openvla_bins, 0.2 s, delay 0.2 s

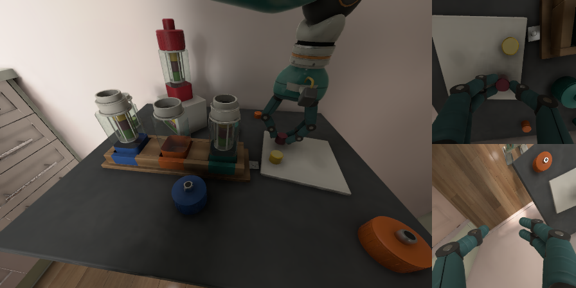R 455 -39 66, -2 74 67, -76 -45 47, 51, tips 0 -35 145, 12 34 147, -12 34 146. L 157 -25 344, 0 77 64, -94 -21 25, 17, tips 0 17 146, 12 -18 147, -12 -18 146. Base. Head 20 40. Camera 243, 0 -77 -64

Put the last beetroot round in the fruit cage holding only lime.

128 128 128 128 128 128 104 128 128 128 128 128 128 128 128 128 119 103 104 128 128 128 6 128 128 128 128 128 128 128 128 128 128 128 128 128 128
